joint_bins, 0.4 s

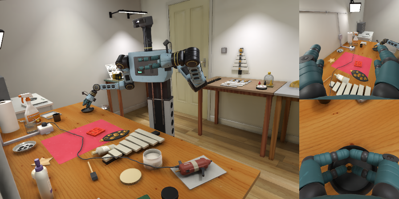R joints -39 7 65 106 49 -54 72, 178 -651 49, 49 -42 -76, -66 -75 -1, 0, tips 19 -7 108, 19 7 108, -19 12 109, -19 -12 109. L joints 49 40 -5 80 -57 90 -143, 528 226 482, 13 -99 -7, -99 -12 -3, 112, tips 19 66 131, 19 -66 131, -19 -66 131, -19 66 131. Torso joints 756. Base. Camera 1319 653 568, -84 -45 -29, -45 89 -7

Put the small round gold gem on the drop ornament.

141 123 101 167 90 107 158 0 128 128 128 128 128 128 128 128 128 128 128 128 128 128 128 128 128 128 128 255 128 128 128 128 128 128 128 128 128 128 128 128 128 128 128 128
